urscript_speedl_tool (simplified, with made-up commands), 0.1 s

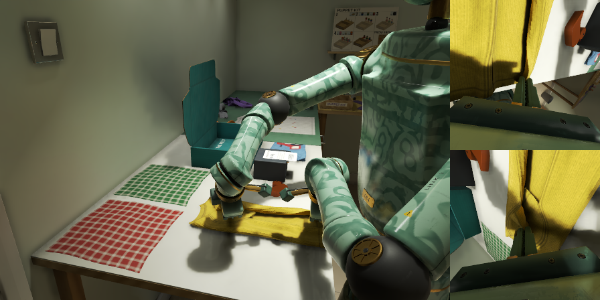R 5 448 712, -4 79 62, 18 61 -77, 3. L 248 456 701, 16 80 57, 19 -59 78, 3. Base. Camera 1266, 0 37 93, 100 0 0

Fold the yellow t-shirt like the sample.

right: speedl(in_tool([0.005, 0.016, 0.019, 0.04, -0.05, -0.07]), a=5)
right: rq_move(248)
left: speedl(in_tool([-0.004, -0.003, 0.005, -0.08, -0.02, -0.05]), a=5)
left: rq_move(249)
set_base([0.000, 0.000, 0.00])
